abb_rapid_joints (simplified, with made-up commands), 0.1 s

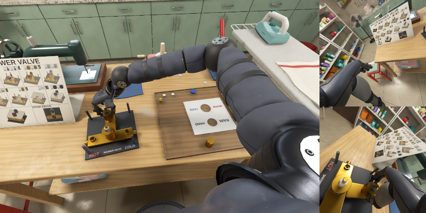R joints 87 31 -105 92 79 -37 13, 572 -36 84, 0 -1 -100, 60 80 0, 31, tips 15 24 124, 24 69 125, 6 69 125, -10 41 58, -22 40 52. L joints -37 62 85 134 85 -104 23, 291 466 314, 0 0 -100, -98 -18 0, 96, tips 15 12 123, 21 -106 124, 4 -106 125, -13 -107 122, -28 -104 102. Torso joints 649. Base. Head -30 50. Camera 117 -38 596, 56 -32 -77, -50 -87 0
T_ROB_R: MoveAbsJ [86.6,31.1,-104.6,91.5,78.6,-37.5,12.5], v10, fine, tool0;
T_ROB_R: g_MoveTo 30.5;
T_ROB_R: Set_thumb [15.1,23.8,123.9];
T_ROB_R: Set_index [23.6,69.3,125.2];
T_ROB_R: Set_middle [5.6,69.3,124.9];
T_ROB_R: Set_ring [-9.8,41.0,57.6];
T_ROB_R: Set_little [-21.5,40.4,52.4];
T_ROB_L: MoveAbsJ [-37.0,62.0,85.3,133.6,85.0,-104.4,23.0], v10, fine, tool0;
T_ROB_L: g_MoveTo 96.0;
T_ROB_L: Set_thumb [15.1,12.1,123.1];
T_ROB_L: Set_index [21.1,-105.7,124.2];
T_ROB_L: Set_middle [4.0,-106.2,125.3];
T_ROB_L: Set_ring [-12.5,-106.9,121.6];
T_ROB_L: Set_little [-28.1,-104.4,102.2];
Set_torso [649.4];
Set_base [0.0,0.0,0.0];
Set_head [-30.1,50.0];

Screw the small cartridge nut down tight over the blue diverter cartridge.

T_ROB_R: MoveAbsJ [86.2,30.5,-104.1,96.6,58.9,-44.9,44.4], v300, fine, tool0;
T_ROB_R: g_MoveTo 15.5;
T_ROB_R: Set_thumb [17.5,46.5,116.9];
T_ROB_R: Set_index [21.8,57.7,122.3];
T_ROB_R: Set_middle [5.5,57.9,121.1];
T_ROB_R: Set_ring [-9.9,41.9,55.8];
T_ROB_R: Set_little [-21.2,40.5,52.4];
T_ROB_L: MoveAbsJ [-36.6,62.1,85.3,133.5,85.2,-104.7,23.0], v20, fine, tool0;
T_ROB_L: Set_thumb [15.0,12.0,123.1];
Set_torso [647.7];
